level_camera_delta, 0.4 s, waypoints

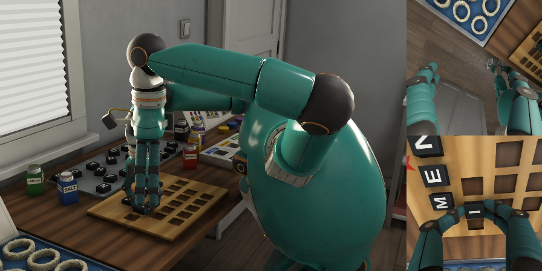R -157 571 1070, 0 100 -1, 86 0 -50, 32, tips 0 -25 145, 12 24 146, -12 25 146. L -91 348 749, 0 100 0, -2 0 100, 126, tips 0 75 145, 12 -74 147, -12 -74 147. Base. Camera 606, 1 32 95, 100 -2 0

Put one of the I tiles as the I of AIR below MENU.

R500500500500500500509t500496500i500504500m500504500 L500500500 B500500500
